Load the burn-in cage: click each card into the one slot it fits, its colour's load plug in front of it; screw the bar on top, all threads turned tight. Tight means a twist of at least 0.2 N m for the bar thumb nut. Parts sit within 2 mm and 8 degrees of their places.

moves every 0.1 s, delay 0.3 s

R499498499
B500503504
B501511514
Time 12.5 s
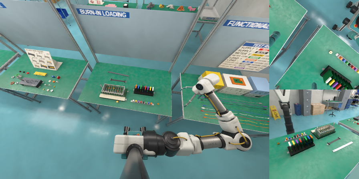C562 R625705338500600500400500502175t500404700i583548700m417548700e646656252

B502522528
B502533542
R490496501 B502542554
B502549564
B502554571
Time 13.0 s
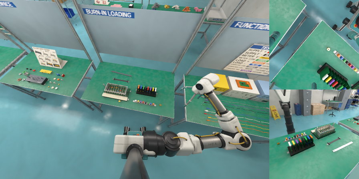C562 R622705338499600500400499502175t500404700i583548700m417548700e640656253

B501556575
B501556575
B501554573
B502550568
B502545561
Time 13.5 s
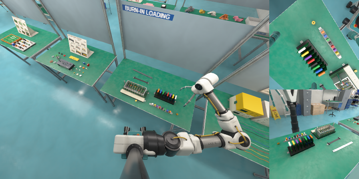C562 R624704338500600500400500502175t500404700i583548700m417548700e644657252

B502537550
B501528538
B501517524
hold
hold
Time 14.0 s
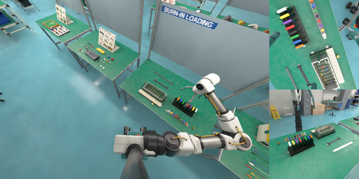C562 R628704337500600499400500502175t500404700i583548700m417548700e649656250

hold
hold
hold
hold
hold
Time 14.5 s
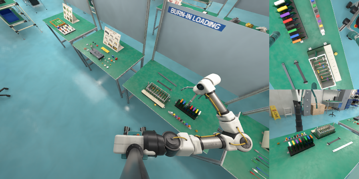C562 R627705338500600500400500502175t500404700i583548700m417548700e646656251

hold
hold
hold
R500500499
R502505502500503500500t500506500i495497500m505497500
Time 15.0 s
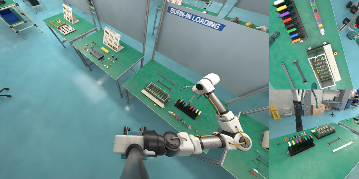C562 R626705338500600500400500502175t500404700i583548700m417548700e646656252

R506514506500508500500t500512500i490494500m510494500
R512526513500514500500t500512500i490494500m510494500
R518537519500519500500t500511500i491495500m509495500
R524548524500524500500t500511500i490495500m510495500
R527556528501528499500t500511500i491495500m509495500
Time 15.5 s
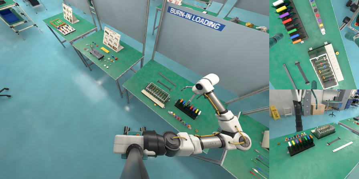C562 R628709340500600500400500510156t500416700i573542700m427542700e646657253

R530562529501530499500t500511500i491495500m509494500
R529564529501530499500t500511500i491494500m509494500
R526568525501527499500t500511500i491494500m510494500
R520569520501522499500t500511500i490494500m510495500
R513566513501514499500t500511500i490495500m510495500
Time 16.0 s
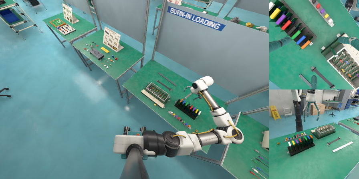C562 R639733352499600499412500548120t500434700i558534700m442533700e644664260

R507558507501508499500t500511500i490495500m510494500
R502545502t500512500i490494500m510494500
R499531500t500512500i490494500m510494500
R498516499t500512500i490494500m510494500
Rt500512500i489494500m511494500
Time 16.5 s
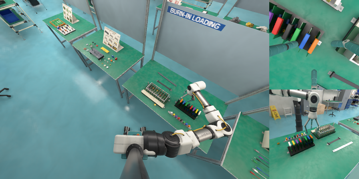C562 R645761358499600499425500566083t500454700i542525700m458524700e641674267

Rt500513500i489494500m511494500
Rt500513500i489494500m511494500
Rt500506500i490494500m510494500
Rt500504500i495497500m505497500
Rt500504499i497498499m503498499
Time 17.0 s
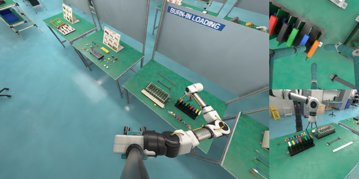C562 R645765358500600500425500566042t500475700i525515700m475514700e641675267

R498498498t500501500i498499500m501499500
R497497498i499499500
Rt500499500
R498497498
hold
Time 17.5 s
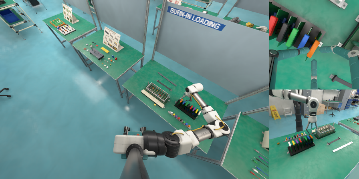C562 R645765358500600500425500566030t500479700i518511700m481511700e641675267

hold
R499499499
R499504500
R499510502
R499515502e497506507
R499518502e497505506
R499516501
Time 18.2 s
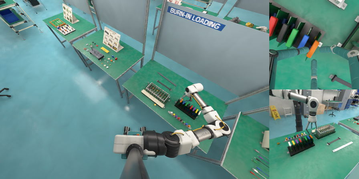C562 R645766358500600500425500566029t500479699i518511700m481510700e641676267

R499514499
R499508499
hold
hold
hold
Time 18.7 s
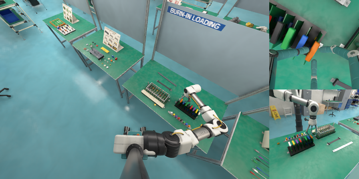C562 R645773359500600500425500566029t500479699i518511700m481510700e640678269

Rt500502500i497499500m503498500
Rt500505500i495497500m505497500
Rm505497500
Rt500505500i496497500m505497500
Rt500499500i495497500m505497500
Rt500499500i499500500m506497500
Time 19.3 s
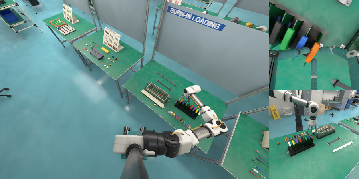C562 R645774359500600500425500566022t500483699i515509700m485508700e640678269

Rm506496499
Rm506496499
Rm506496499
Rm506496499
Rt500503499i498498499m503497498
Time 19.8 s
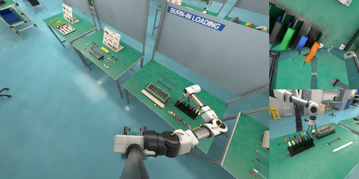C562 R645774359500600500425500566017t500481700i513508700m491506700e640678269

Rt500511496i488492495m512492494
Rt500519493i478487490m522486488
Rt500523491i476485488m527482485
R499497499i480486490m524482486
R499488499
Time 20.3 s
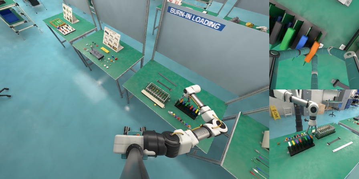C562 R645774359500600500425500566009t500483699i507505698m496505699e640678269

R499476499m523481487
R499458499
R498443499
R498429499i481485491m521480487
R498421499
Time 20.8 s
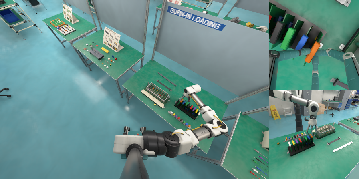C562 R645770359500600500425500566007t500484698i506505697m497505699e641675268

R494422501
R488430504
R474447513
R459464522i481485490m520479487
R443481532
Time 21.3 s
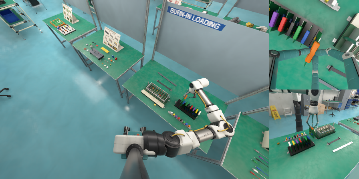C562 R644740359500600500425500566007t500484698i506505698m498505699e642668267

R434491537e482514546
R428497540e478514549
R426498540
R426498540i482485490m520478487
R426499540
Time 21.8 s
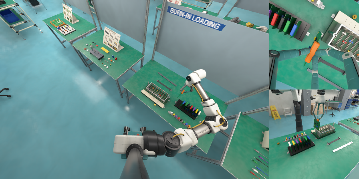C562 R624728371500600500425500566007t500483698i506504698m497504699e636673283

R426499540501500500500e463507551
R426499540e462497549
R427498540m519478487e458494549
R428498540e453495548
R433502537
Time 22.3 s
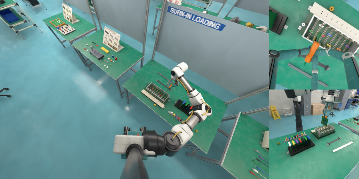C562 R593728388500600500425500566007t500483698i506504697m498504698e621676306

R440508532
R456521523i483486491m518477487
R471532514
R486535506
R495528502
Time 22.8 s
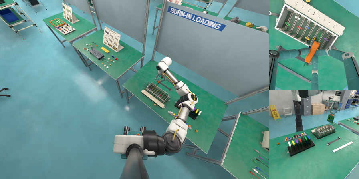C562 R565730404500600500425500566006t500483698i506504697m497504698e602676323

R498517499
hold
Ri484486491m517477487
hold
hold
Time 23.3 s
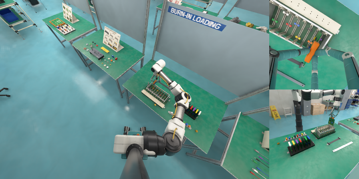C562 R560742407500600500425500566006t500483698i506503697m497504698e599681324

R500506501498501499500
R500515502497503499500i485486492m517476487
R499524503497503499500
R498529501
R499534500
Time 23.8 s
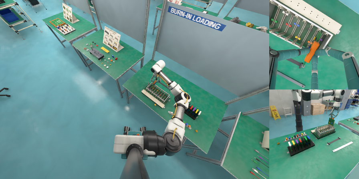C562 R560744407501600499425501567006t500482699i506503697m497503698e597682325

R500539498
R499539499i486487493m516476488
R499534499e494511500
R499528498
R499525498
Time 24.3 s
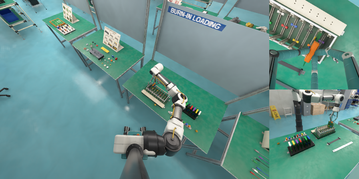C562 R560760408501600497427503568006t500482699i506503697m497503698e594688324

R499523498
R499520498
R500517497
Ri479489489m524485487
hold
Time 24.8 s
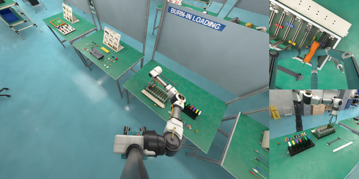C562 R560768409501600498427502568006t500482698i506503697m497503698e593691325

hold
hold
R499505499t500516495i484490493m517487491
R499499499t500505499i494496498m506495498
R499498499t500499500i501500500m499500500
R500498498t500499500
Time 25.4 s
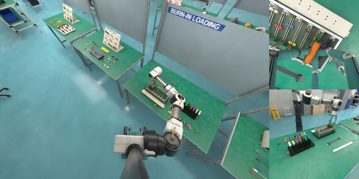C562 R561769410501600498427502568006t500483697i506504696m498505698e593691326

Rt500499500i501501500m499501500
R500496497500500500500t500498500i501501500m498501500
R500488497t500497500i502501500m497501500
R501478497t500498500i502500500
R507469494t500501500m498500500
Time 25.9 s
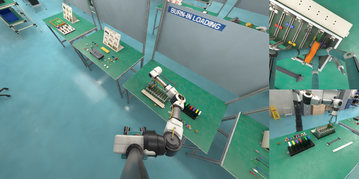C562 R560768408501600497427503568012t500481698i508506697m497506698e593691324

R516467488t500503499m499499499
R531475479t500502501i505502501m494502500
R545485471i507503502m490504501
R557494463500499500500t500499502i506503502m491503502e550495462
R563498459i504502501m494501501e552494456
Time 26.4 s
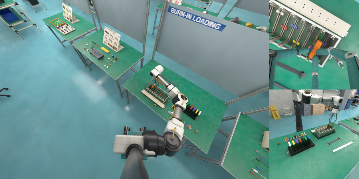C562 R564759405501600497427503568015t500480697i510507697m493507698e600688321

R566498457501499500500e551492452
R567499456t500499500e547491449
R567498457
R567498457500499500500
R566498457
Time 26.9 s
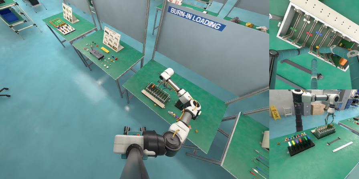C562 R589757390501600498426502567028t500480699i518510699m482510700e622685302

R567499457
R567498457501500500500
R567498458
R566499458501499500500
R564500459
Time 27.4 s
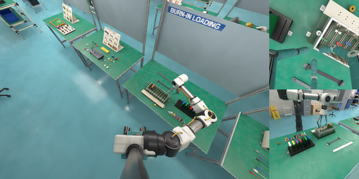C562 R619757373501600499425501566029t500479699i518510699m482510700e637678280

R555508464
R544518471
R527531481
R514538490
R505536496
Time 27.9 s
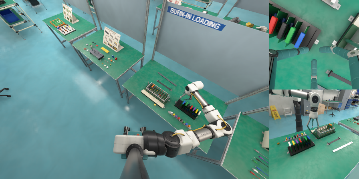C562 R646759357500600500425500566029t500479699i518510699m482510700e643671264

R501527498
R499515499501500500500
hold
hold
R499499499
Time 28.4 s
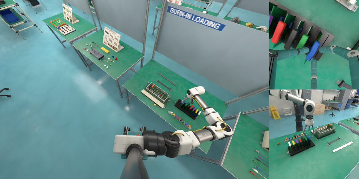C562 R652773353500600500425500566029t500479699i518510699m482510700e642674264

hold
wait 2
Rt500505500i496498500m505497500
hold
Rt500505500i496498500m505497500
Rt500501500i496498500m505497500
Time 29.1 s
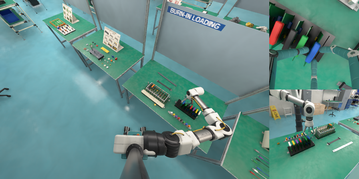C562 R652774353500600501425500566026t500480699i517510699m483510700e642674264

Ri496498500m505497500
Ri496497500m506496499
Ri496497500m506496499
Rt500501500i500499500m506496499
hold
